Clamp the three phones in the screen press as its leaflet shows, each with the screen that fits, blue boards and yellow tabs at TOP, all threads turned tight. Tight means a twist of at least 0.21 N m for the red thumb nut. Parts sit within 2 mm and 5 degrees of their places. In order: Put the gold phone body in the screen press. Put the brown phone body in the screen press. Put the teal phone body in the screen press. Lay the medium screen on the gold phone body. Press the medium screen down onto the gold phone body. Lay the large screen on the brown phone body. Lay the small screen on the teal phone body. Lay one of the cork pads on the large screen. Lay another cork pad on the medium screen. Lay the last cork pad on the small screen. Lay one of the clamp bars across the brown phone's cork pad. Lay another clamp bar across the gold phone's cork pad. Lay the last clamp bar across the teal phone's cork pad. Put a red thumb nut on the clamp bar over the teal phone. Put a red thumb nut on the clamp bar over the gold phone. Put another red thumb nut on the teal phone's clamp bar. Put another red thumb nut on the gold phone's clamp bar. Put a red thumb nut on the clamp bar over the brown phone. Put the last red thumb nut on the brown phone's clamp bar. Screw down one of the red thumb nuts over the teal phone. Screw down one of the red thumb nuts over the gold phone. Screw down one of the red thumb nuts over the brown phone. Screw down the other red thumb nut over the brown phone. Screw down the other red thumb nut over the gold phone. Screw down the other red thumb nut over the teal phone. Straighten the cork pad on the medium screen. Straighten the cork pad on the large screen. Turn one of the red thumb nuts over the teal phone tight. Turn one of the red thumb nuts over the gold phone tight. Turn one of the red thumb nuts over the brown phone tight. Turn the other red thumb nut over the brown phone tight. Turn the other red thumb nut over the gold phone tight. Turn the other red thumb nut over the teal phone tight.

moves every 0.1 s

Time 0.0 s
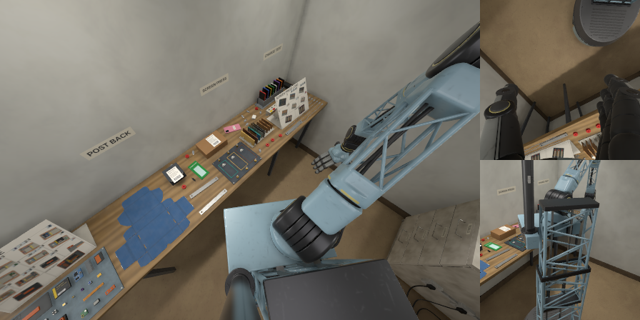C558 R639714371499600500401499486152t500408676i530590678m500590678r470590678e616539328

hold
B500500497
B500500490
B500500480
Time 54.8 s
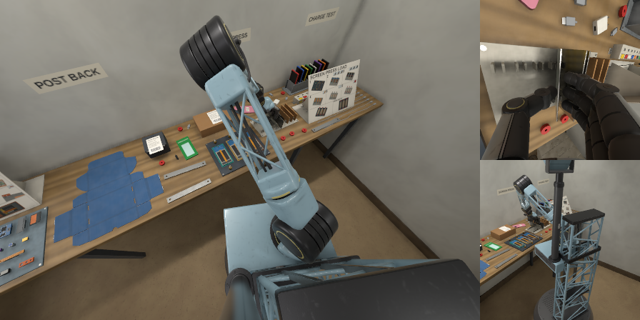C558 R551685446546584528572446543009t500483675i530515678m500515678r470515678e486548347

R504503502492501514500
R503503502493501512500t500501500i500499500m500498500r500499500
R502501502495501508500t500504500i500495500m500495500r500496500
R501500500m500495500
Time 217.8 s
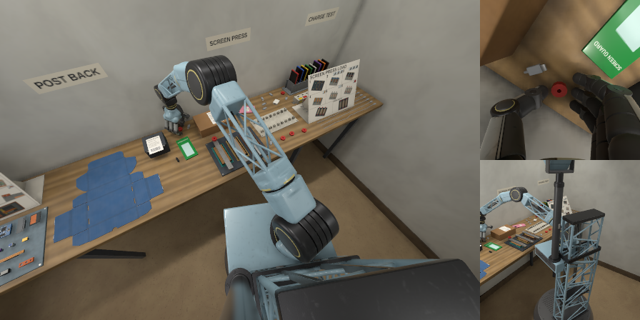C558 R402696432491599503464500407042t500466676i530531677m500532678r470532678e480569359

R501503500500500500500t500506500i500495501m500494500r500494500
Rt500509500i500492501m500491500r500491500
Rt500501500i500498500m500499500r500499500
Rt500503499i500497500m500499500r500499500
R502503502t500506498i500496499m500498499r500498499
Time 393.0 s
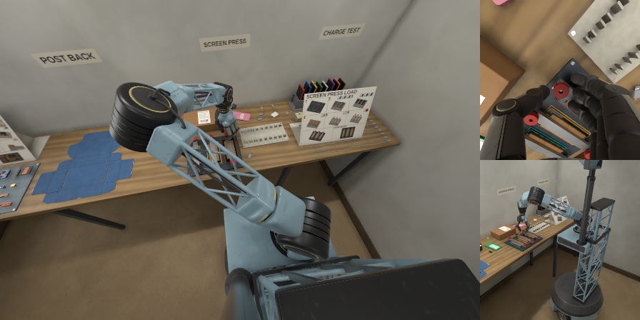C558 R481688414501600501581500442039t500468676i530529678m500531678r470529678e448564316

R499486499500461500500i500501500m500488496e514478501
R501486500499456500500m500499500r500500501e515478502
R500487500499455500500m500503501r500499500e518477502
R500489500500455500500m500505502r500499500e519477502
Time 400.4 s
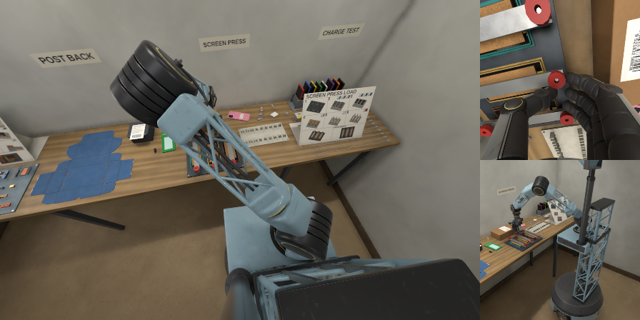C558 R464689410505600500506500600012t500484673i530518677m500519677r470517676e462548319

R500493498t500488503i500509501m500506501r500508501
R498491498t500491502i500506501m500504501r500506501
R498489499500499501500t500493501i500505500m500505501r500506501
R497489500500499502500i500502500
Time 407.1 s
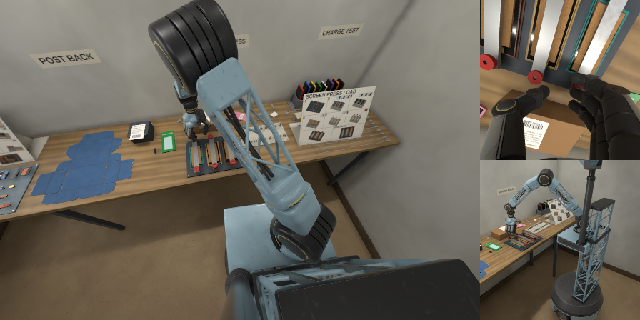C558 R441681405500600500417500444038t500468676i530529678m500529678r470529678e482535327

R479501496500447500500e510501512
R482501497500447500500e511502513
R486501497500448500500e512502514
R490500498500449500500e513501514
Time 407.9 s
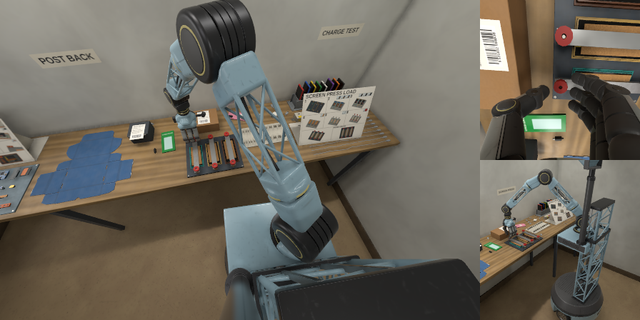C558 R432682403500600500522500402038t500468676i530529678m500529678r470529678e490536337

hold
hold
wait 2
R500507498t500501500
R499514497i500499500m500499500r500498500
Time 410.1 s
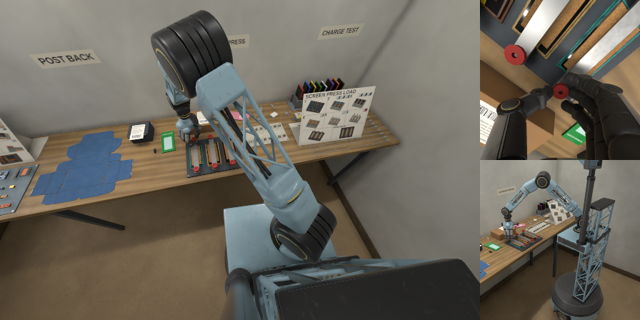C558 R431688403500600500431500427026t500476675i530517676m500525678r470514676e479540332

R498500498500550500500t500509497i500502500m500493498e480504482
R498500498500550501500t500508497i500502501r500502501
R498500498500550500500r500502501
R498500497500550500500e479507482
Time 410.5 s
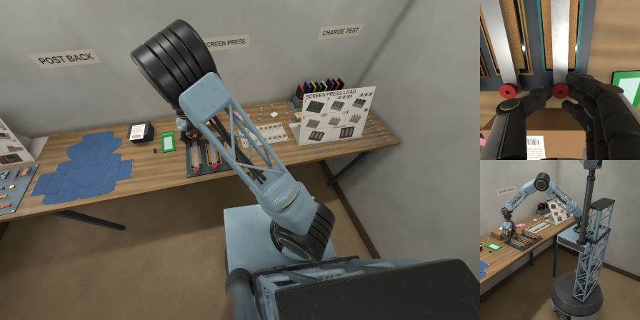C558 R432689403500600500400500493025t500475675i530519677m500524678r470515676e471542326

R497500498500549500500t500510497
R497500499500549500500i500499500e480509483
R498500499500549500500m500494499
R497500498500549501500e481510483
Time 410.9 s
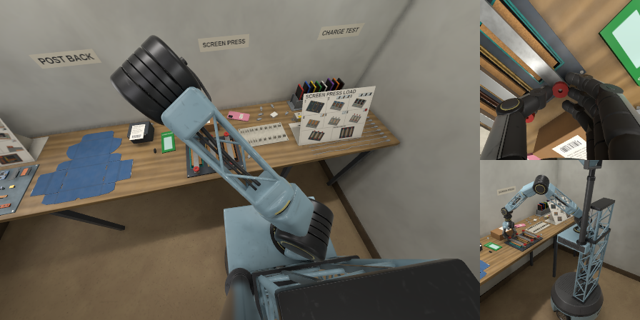C558 R432689404500600500421500562026t500475675i530518677m500524678r470516676e463546319

R495500497500548501500
R495500497500548501500m500494499
R491500495500548501500e482512483
R487500494500549502500r500499500e480514482
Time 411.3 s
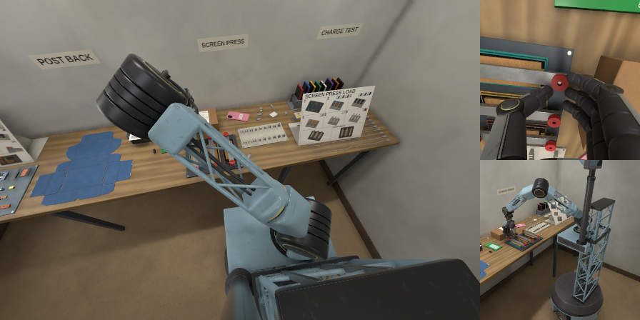C558 R435689404502600500479500598020t500475675i530520677m500518677r470516676e455550313

R481500494500549502500t500509497e481514482
R476499494500538503500t500508498i500498500r500500501e486510486
R497502500500498500500t500499501i500501501m500503501r500506502e501499500 B500500500
R514503505t500500501
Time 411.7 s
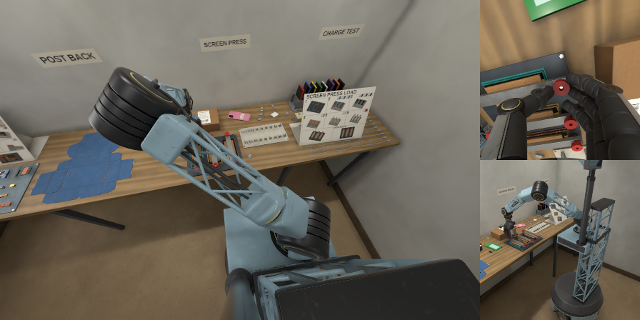C558 R438688404504600500503500600022t500478675i530520678m500523678r470518678e453553310

R514502506m500495499
R504502502500501500500m500498500r500502500
Rt500499501m500499500
Rt500498501i500501500m500501500r500501500
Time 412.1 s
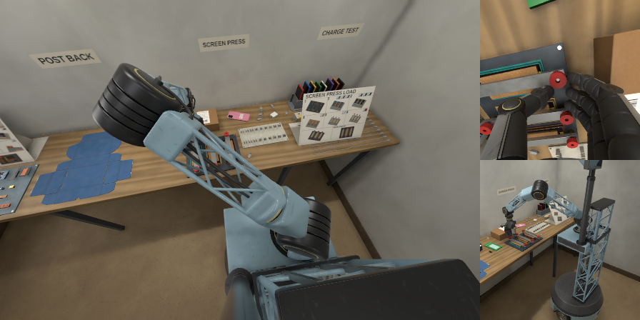C558 R438688404503600499503501600020t500477676i530521678m500521678r470521678e453553311

R500499500t500494501i500504500m500505500r500504500
R499495499t500497501i500501500m500501500r500501500
R500490499501500501500t500494501i500503500m500503500r500503500
R499486499501500502500t500494500i500506500m500505500r500506500
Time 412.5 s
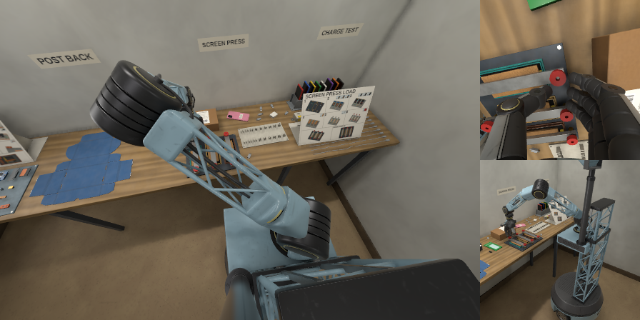C558 R438686404502600500504500600028t500472677i530524678m500524678r470524678e454551310

R493487499501500502500m500506500
R485491499t500497499
R486496500500500501500
hold
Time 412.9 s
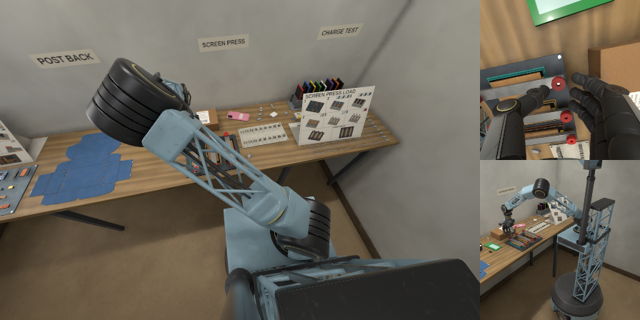C558 R433682404500600500504500600037t500469676i530529678m500529678r470529678e455549308

hold
hold
hold
hold
hold
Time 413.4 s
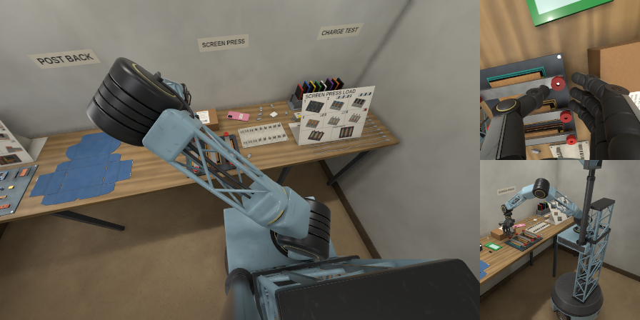C558 R433682404500600500504500600037t500468676i530529678m500529678r470529678e455549309

R498502498500508500500
R496505496500514500500
R496508497500511500500e492508496
R499509499t500501500i500497500m500498500r500498500e494507499
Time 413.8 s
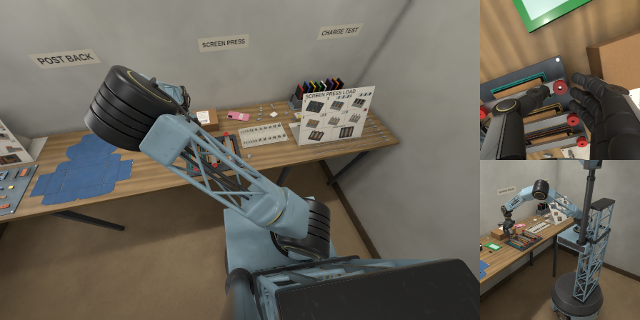C558 R432685403500600500518500598037t500468676i530529678m500529678r470529678e453552307

R500510500i500499500m500499500r500499500e497505502
R500509500t500504499i500497499m500497499r500497499e498504502
R500505500t500501500i500498500m500499500r500499500e499502501
R501502500t500504500i500495500m500495500r500495500
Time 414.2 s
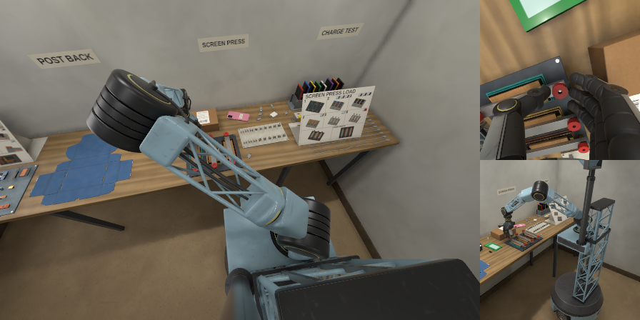C558 R432688403500600500518500598033t500470675i530526678m500527678r470527678e452554308

Rt500506500m500493500r500493500
Rt500509500i500495500m500495500r500495500
R500500500t500504500i500495500m500501500r500495500
Rt500501500i500499500m500499500r500499500
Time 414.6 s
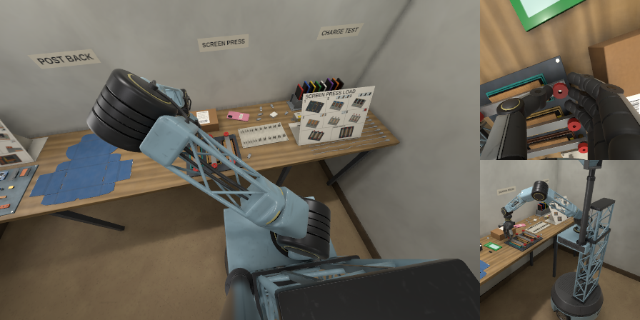C558 R432688403500600500518500598027t500475676i530521678m500524678r470521678e452554308

Rt500508497i500496499m500493498r500496499
Rt500516494i500493497m500489497r500493497
R500500500t500520492i500491497m500487496r500491497
R500500500500503501500
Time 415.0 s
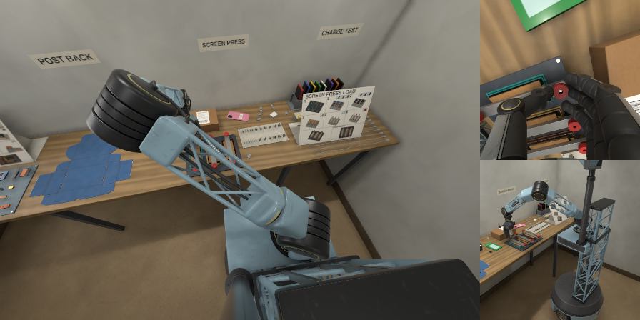C558 R432688403500600500518500598024t500477675i530513676m500525678r470513675e452554308

R500500501500519501500t500519493i500495499m500485496r500495499
R501500502500537500500t500517493i500497499m500484495e487513490
R500500502500533500500t500517494r500499500
R501500502500516500500t500516494i500501500m500484495
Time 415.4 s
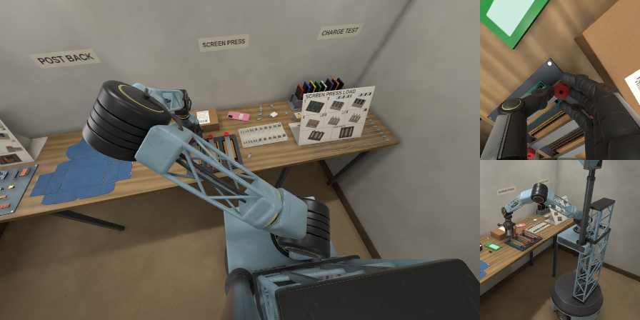C558 R432688403500600500553500585025t500478675i530510675m500526679r470510675e449557305

Rt500515494r500501500
Rt500514495m500484496
Rm500485496r500502501
R501500502500512500500
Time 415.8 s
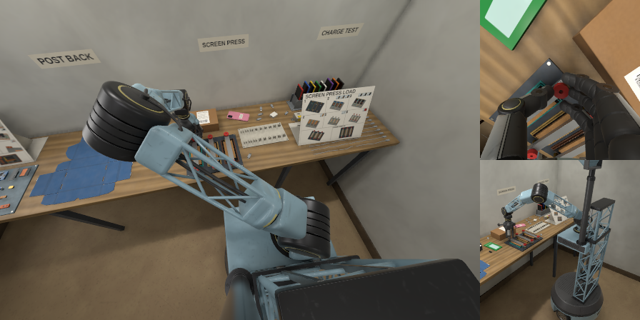C558 R432688403500600500557500582025t500477675i530511675m500525679r470511675e448557305

R501500501500529500500t500514495e490511493
R500500502500540500500
R499500503500543500500
R500500504500532500500t500513496i500501501e490513493
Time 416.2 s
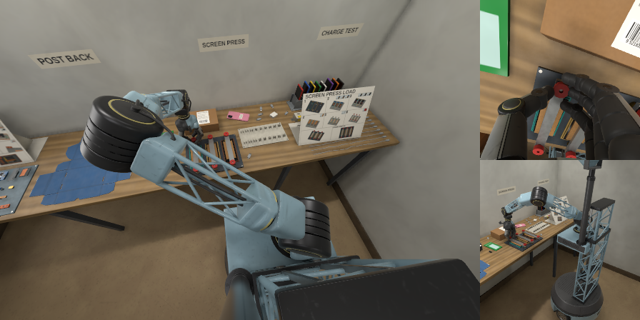C558 R431688402500600500591500541024t500477675i530511675m500525679r470512676e444562302

R502501502500515500500
Rt500512496m500486496
Ri500501500r500501500
Rt500511496m500487496
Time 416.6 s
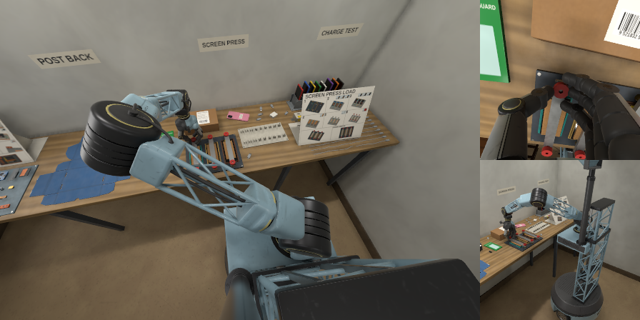C558 R431688403500600500594500535024t500477675i530512676m500525679r470512676e443563301

R502500501500512500500
R502500501500528500500r500501500
R501501501500528500500
R501501502501515500500t500512496
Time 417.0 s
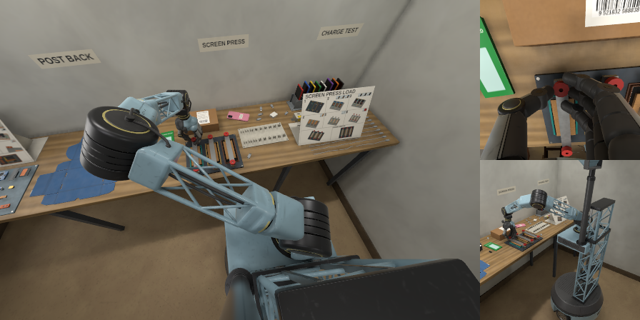C558 R431688402500600500600500505024t500477675i530513676m500525679r470513676e441565300

hold
R502500503t500512496m500486496r500499500
Rt500511496m500487496
Rt500505498m500494498
Rt500501500m500500501r500501500
Rt500499500m500501500
R502500503500501500500i500501500r500502500
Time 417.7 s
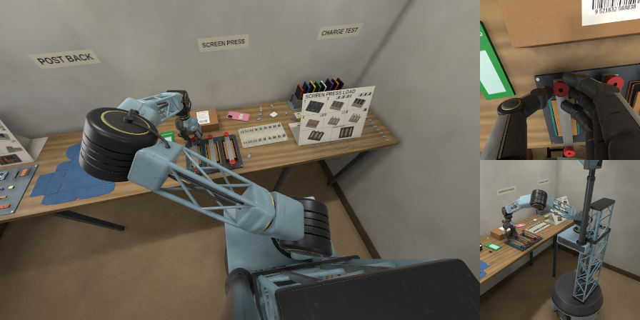C558 R431688402500600500600500504026t500476676i530513676m500525679r470513676e441566299

Rt500500499i500502500m500501499r500502500
Rt500502499i500501500m500500499r500501500
Rt500499499i500504500m500503500r500504500
R501499502t500501499i500501500m500501500r500501500
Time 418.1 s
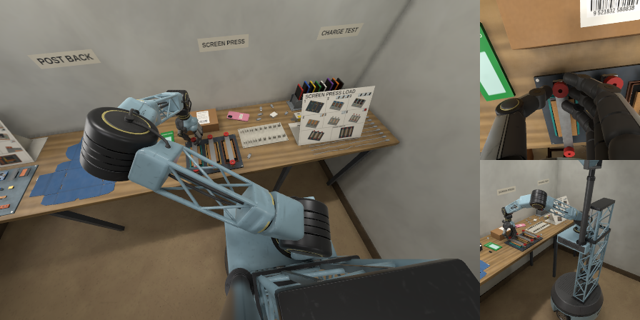C558 R432688402500600500600500504030t500473676i530515676m500526679r470515676e441566299

R501497501t500498499i500504500m500504500r500504500
R501494500t500495500i500510502m500504500r500510502
R501489500t500494500i500511502m500502500r500511502e500498496
R501482500t500498501i500507502m500498500r500507502
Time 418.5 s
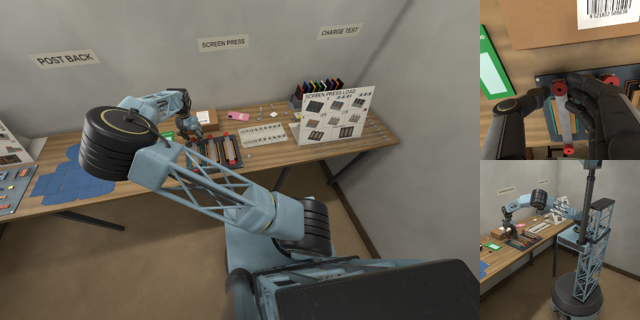C558 R432686403500600500600500503038t500469675i530523677m500530679r470524677e441565298

R502475497t500497501i500507501m500500499r500506501
R506468493t500500501i500504500m500500499r500503500
R511469488t500497500i500506500m500504500r500506500
R516475483t500501500i500501500m500501500r500501500e509480481
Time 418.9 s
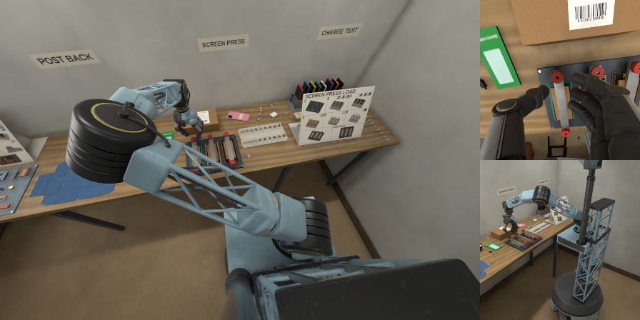C558 R434673400499600501600501503039t500467676i530530678m500530678r470529678e445557294

R519483479t500497500i500504500m500503500r500504500
R520486478t500499500i500501500m500501500r500501500
R521488478t500496500i500504500m500503500r500504500
R520488478t500498500i500501500m500501500r500501500
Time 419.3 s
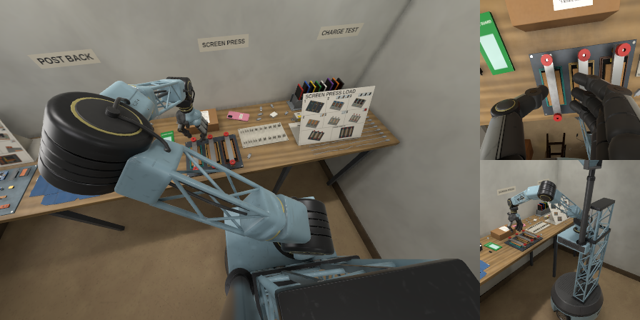C558 R443667390499600501600501503043t500466676i530532678m500532678r470532678e449548285

R519488478t500497500i500503500m500503500r500503500
R520488478t500499500i500501500m500501500r500501500e510485481
R520488478t500497500i500503500m500503500r500504500
R519488478t500498500i500501500m500501500r500501500
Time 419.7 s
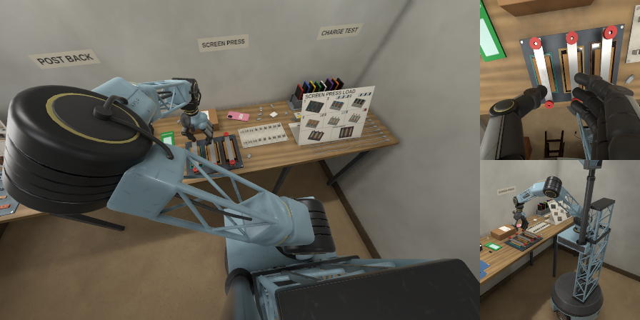C558 R451661381499600501600501503048t500463676i530535678m500535678r470535678e455540276

R520488479t500497500i500503500m500503500r500503500
R520488479t500494500i500506500m500506500r500506500
R514491484t500491500i500509500m500509500r500509500
R506496493t500489500i500511500m500511500r500511500
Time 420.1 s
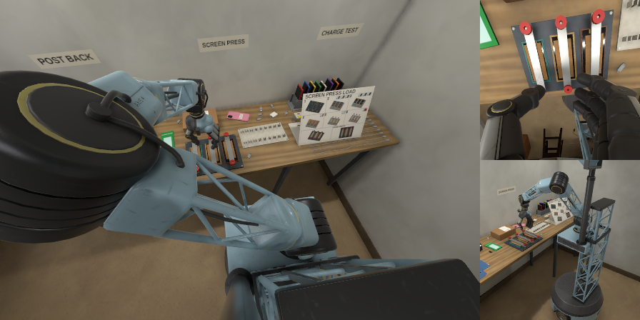C558 R459656372499600501600501503059t500458676i530540678m500540678r470540678e462532269

hold
hold
hold
hold
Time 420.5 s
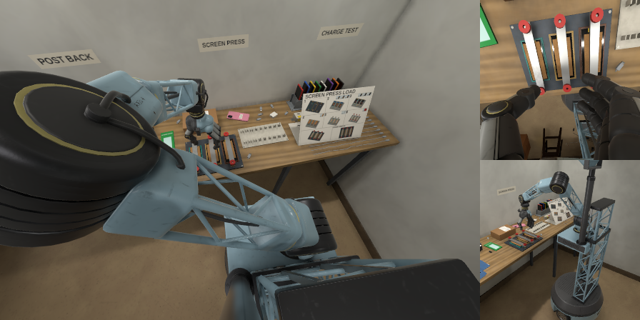C558 R459656372500600501600500503074t500450676i530548678m500548678r470548678e462532269

hold
hold
hold
hold
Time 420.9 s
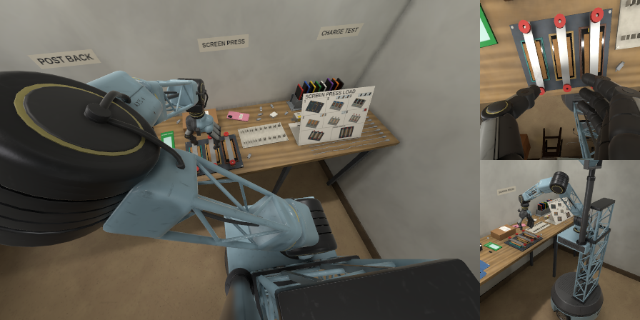C558 R459656372500600501600500503074t500450676i530548678m500548678r470548678e462533269

hold
hold
hold
hold
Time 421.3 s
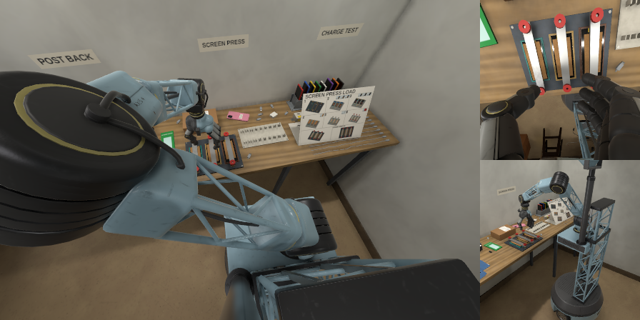C558 R459656372500600501600500503074t500450676i530548678m500548678r470548678e462533269

done
